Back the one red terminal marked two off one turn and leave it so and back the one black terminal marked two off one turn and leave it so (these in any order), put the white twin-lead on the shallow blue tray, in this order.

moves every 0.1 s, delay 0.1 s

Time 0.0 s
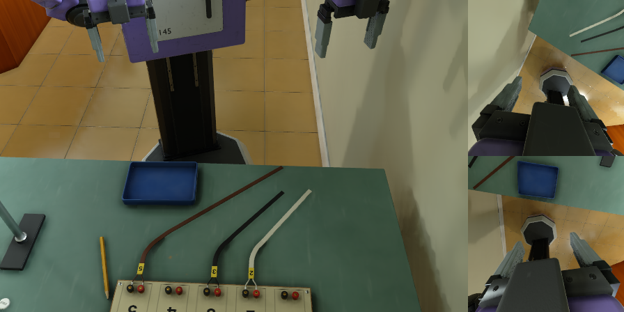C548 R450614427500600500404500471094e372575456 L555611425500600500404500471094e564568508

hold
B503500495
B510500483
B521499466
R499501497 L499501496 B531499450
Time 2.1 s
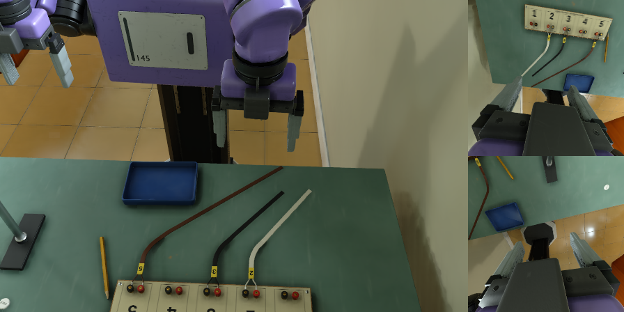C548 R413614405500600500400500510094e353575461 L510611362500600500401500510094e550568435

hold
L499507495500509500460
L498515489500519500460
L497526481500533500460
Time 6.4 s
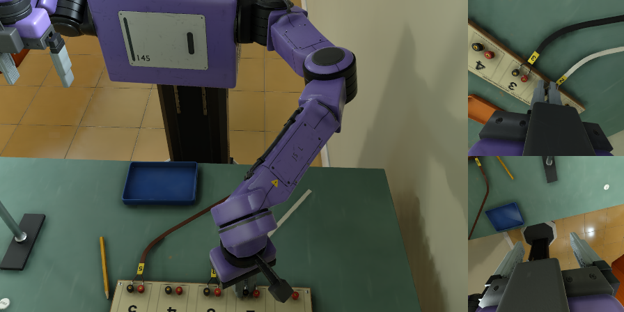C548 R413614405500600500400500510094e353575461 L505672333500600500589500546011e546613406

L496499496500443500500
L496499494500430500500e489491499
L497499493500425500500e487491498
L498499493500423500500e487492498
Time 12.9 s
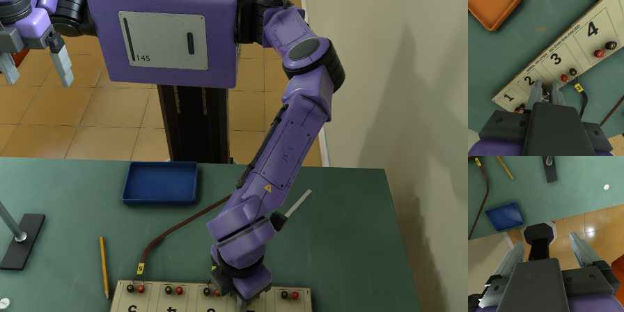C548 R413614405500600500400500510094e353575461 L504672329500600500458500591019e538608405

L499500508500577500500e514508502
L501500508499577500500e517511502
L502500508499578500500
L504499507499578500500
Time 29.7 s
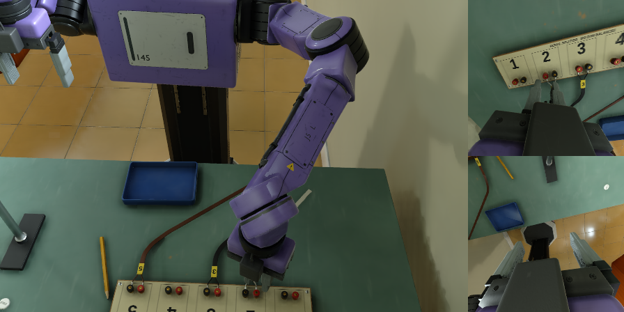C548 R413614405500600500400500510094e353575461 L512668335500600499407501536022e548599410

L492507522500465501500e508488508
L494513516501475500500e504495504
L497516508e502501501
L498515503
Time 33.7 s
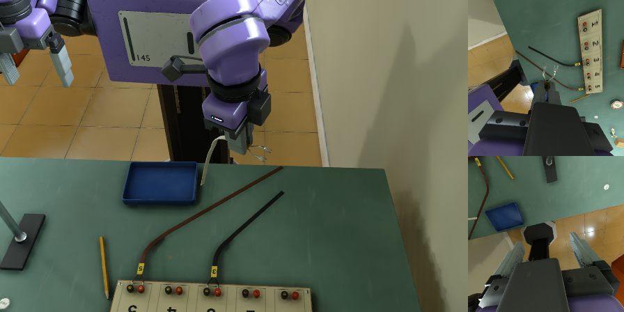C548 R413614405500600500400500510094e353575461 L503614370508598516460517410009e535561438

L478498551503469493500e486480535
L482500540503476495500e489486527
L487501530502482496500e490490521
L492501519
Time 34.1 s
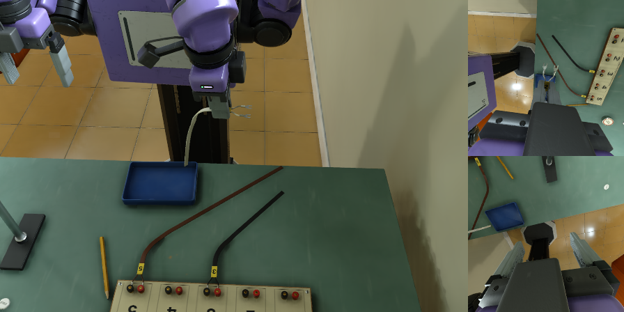C548 R413614405500600500400500510094e353575461 L496613385509597520493521403009e531555448

L496500510501494499500
hold
hold
hold
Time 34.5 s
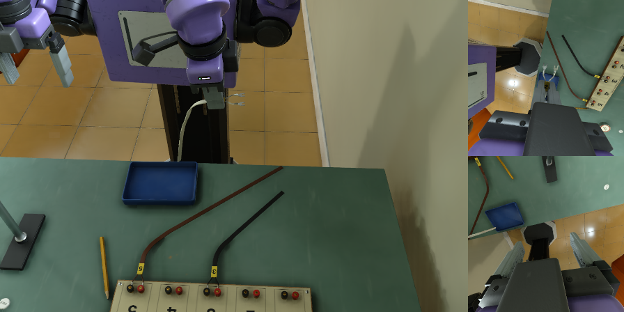C548 R413614405500600500400500510094e353575461 L494613389509597522500522402009e530555450

hold
hold
hold
hold
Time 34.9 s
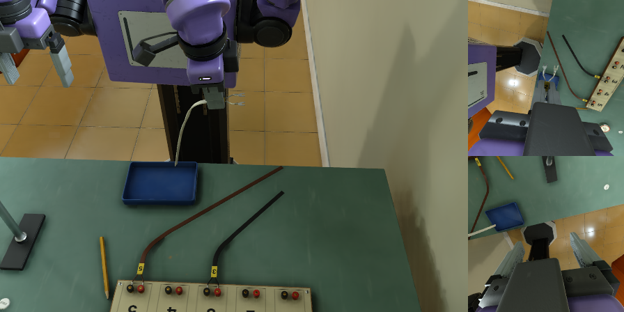C548 R413614405500600500400500510094e353575461 L494613389509597522500522403009e530555450

hold
hold
hold
L500500500
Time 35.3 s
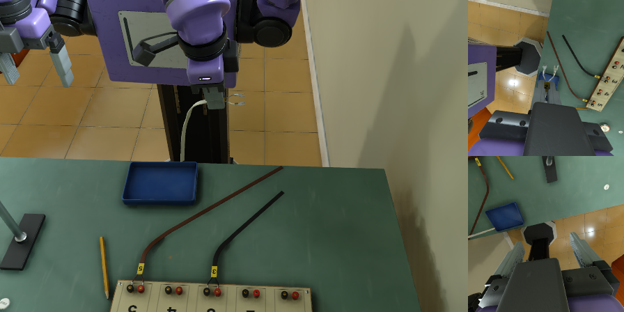C548 R413614405500600500400500510094e353575461 L494613389509597522500522403009e530555450

hold
hold
hold
hold
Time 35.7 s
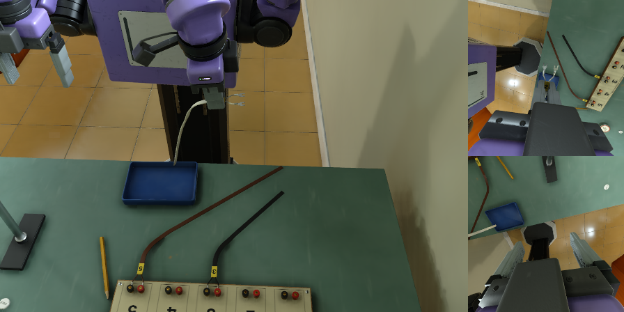C548 R413614405500600500400500510094e353575461 L494613389509597522500522403009e530555450

hold
hold
hold
hold
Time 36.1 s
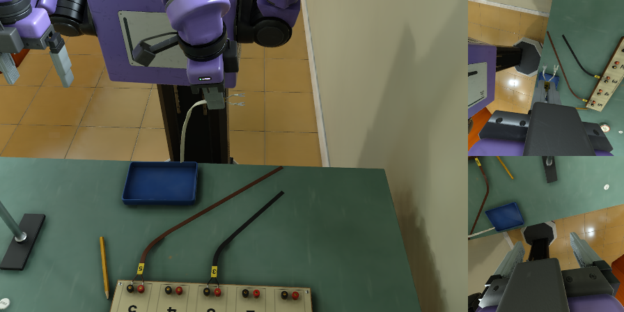C548 R413614405500600500400500510094e353575461 L494613389509597522500522403009e530555450

hold
hold
hold
L501507501
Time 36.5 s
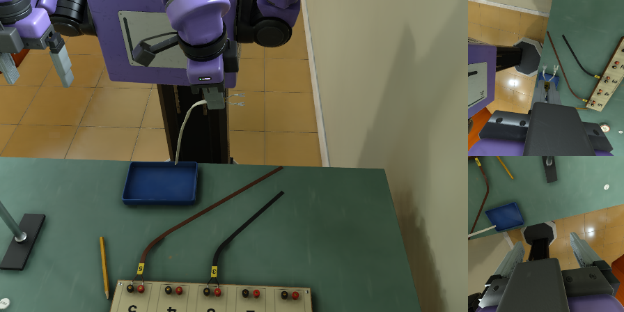C548 R413614405500600500400500510094e353575461 L494613389509597522500522403009e530555450

L502516502
L503528502
L502538501e506503493
L496543499499500500500e503504490
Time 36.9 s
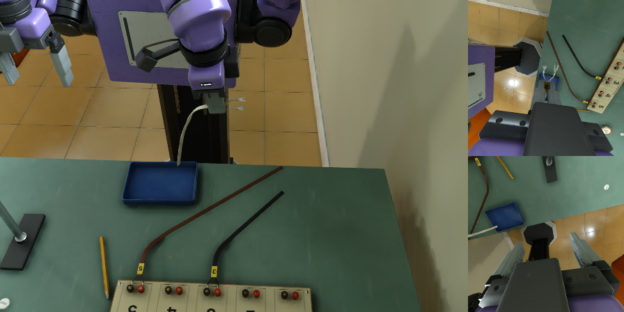C548 R413614405500600500400500510094e353575461 L495618389509597522500522403009e531555449

L490544498498500500500e500505488
L481542496496501501500
L475539495495501502500
L471538495494500502500
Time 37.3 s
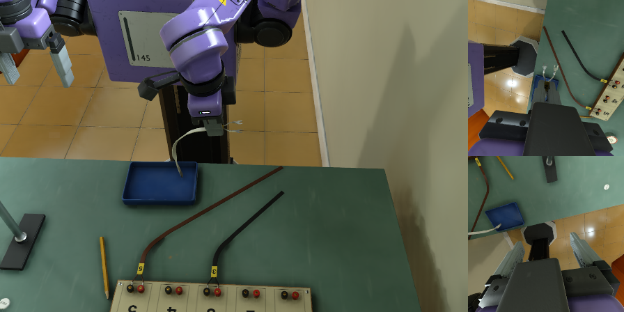C548 R413614405500600500400500510094e353575461 L492632389509597521500521402009e530557445

L471537495494500503500
L473539496494500503500
L476541496493500503500e488506488
L479543498492500503500
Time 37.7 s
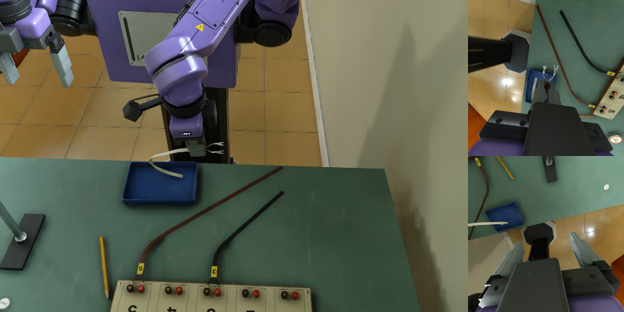C548 R413614405500600500400500510094e353575461 L483644387506599515499515401009e525558441

L481543499492500504500
L485539501493500504500
L489534501493500503500
L492530501494500503500
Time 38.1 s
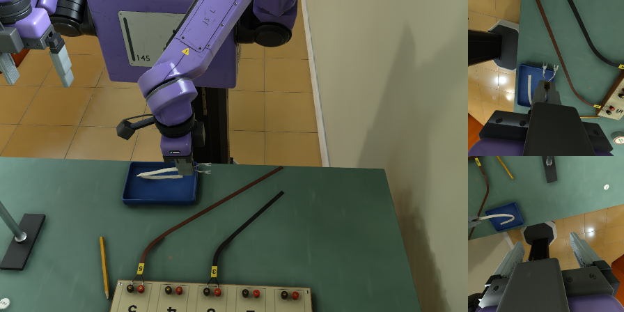C548 R413614405500600500400500510094e353575461 L477658387503600507499507400009e521560438

L493528502495500502500
L490524502496500502500e491504493
L485521502496500501500e488505493
L480517503e485506493
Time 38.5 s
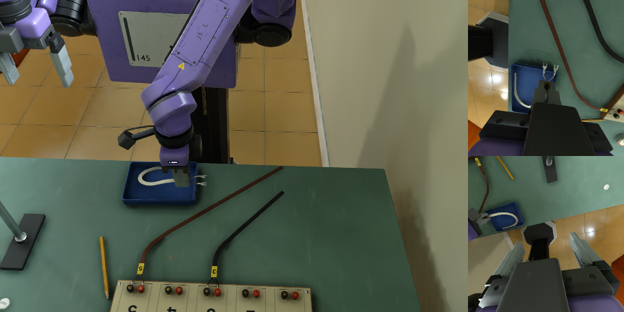C548 R413614405500600500400500510094e353575461 L474667387501600502499502400009e518561437

L478515503
L480516502
L485519501
L491520501
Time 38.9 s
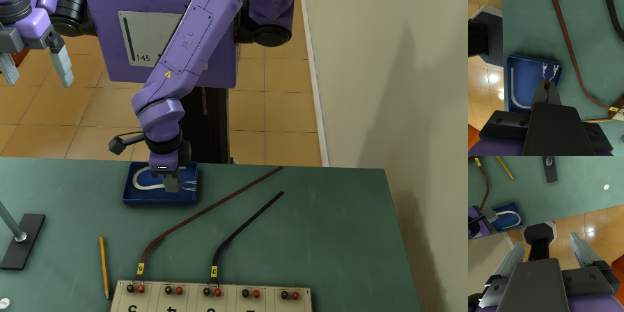C548 R413614405500600500400500510094e353575461 L468672388501600500499500400009e512564434

L496517501
L499511501
L500505500
hold
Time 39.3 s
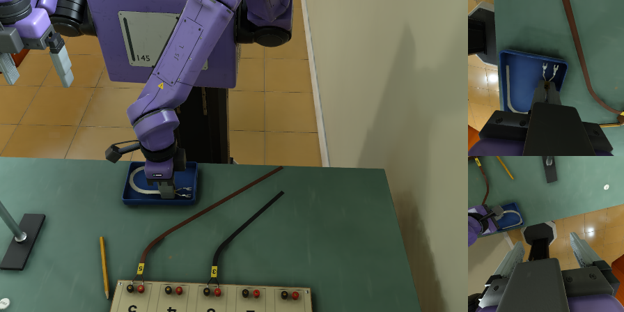C548 R413614405500600500400500510094e353575461 L466677388500600500499500400009e509565433

hold
hold
L500500500500500500510
L500500500500500500509
hold
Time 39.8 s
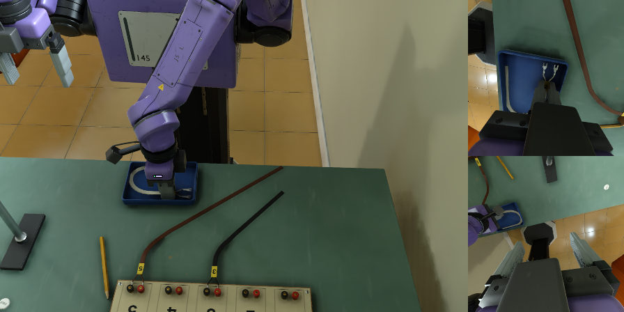C548 R413614405500600500400500510094e353575461 L466677388500600500499500400018e509565432

hold
L500497500
L500493501
L500481501
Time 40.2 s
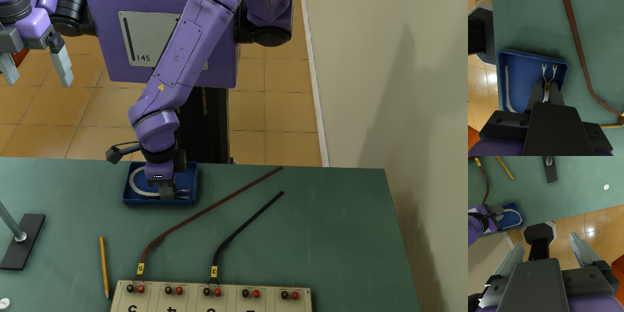C548 R413614405500600500400500510094e353575461 L466677388500600500499500400018e510565433

L500467501
L500452500e518485518
L500442500
L500442500
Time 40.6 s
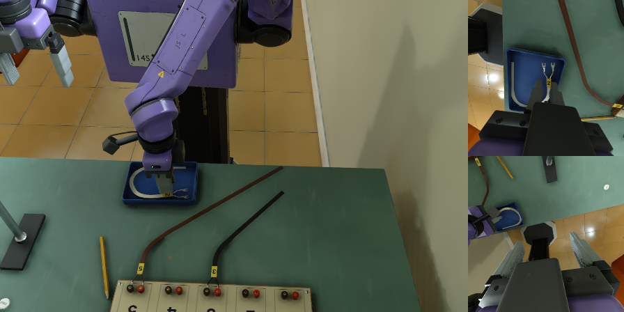C548 R413614405500600500400500510094e353575461 L466667388500600499499499400018e514561438

L500449500
L500463500
L500479500
hold
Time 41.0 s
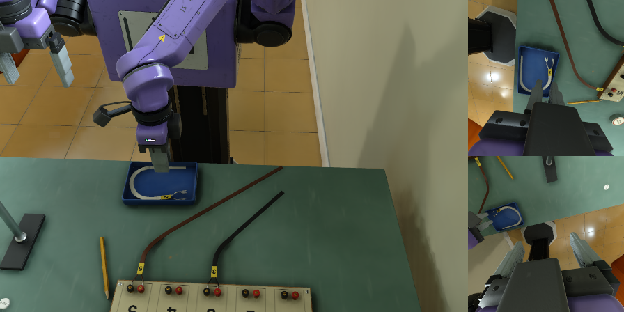C548 R413614405500600500400500510094e353575461 L466651388500600499499499400018e517558443

hold
hold
hold
hold
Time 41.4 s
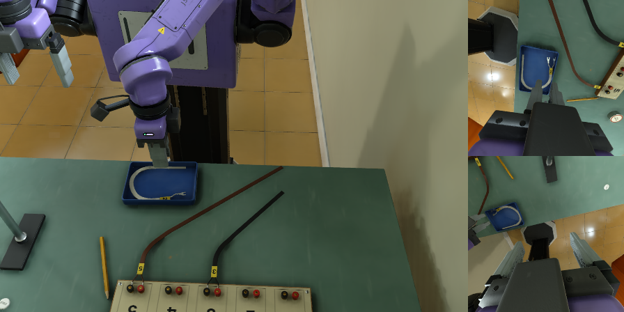C548 R413614405500600500400500510094e353575461 L466650388500600500499500400018e518558443

hold
hold
hold
hold
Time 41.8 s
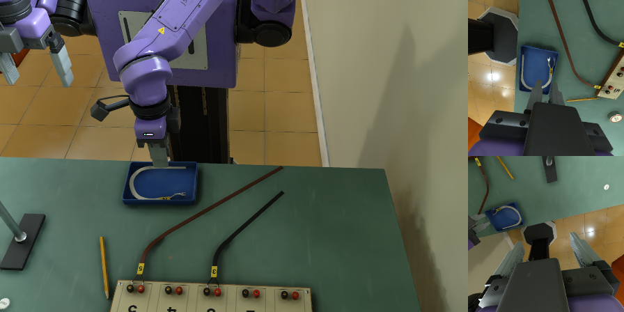C548 R413614405500600500400500510094e353575461 L466650388500600500499500400018e518558443

hold
hold
hold
hold
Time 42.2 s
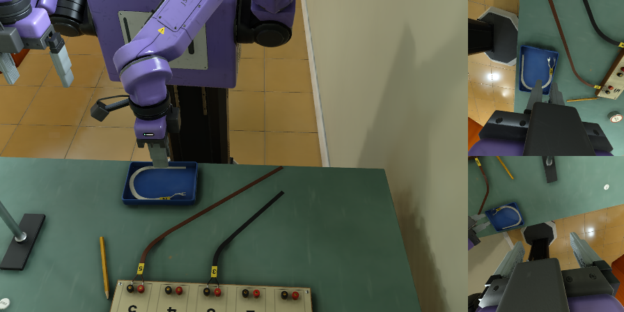C548 R413614405500600500400500510094e353575461 L466650388500600500499500400018e518558443

hold
hold
hold
hold
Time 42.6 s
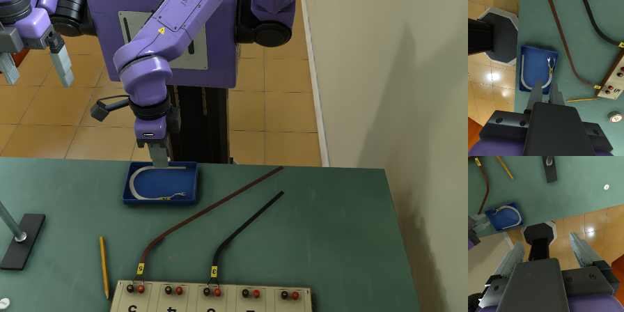C548 R413614405500600500400500510094e353575461 L466650388500600500499500400018e518558443

done
